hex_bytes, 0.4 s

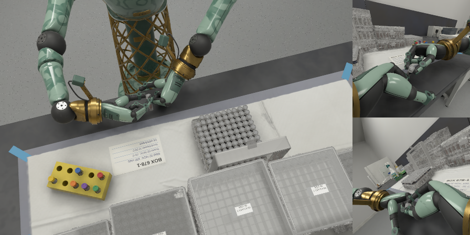R -88 658 382, 70 21 68, 70 0 -72, 0, tips 8 31 104, 14 48 105, 5 37 53. L -90 706 393, -73 68 -2, -2 0 100, 19, tips 35 -6 104, 19 -38 46, 5 -36 42. Camera 705, -2 90 44, 100 2 0

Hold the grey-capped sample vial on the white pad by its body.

800800800800800800FFC8087868607E6878869800800800800800800800800800C31800800800800800800800800800
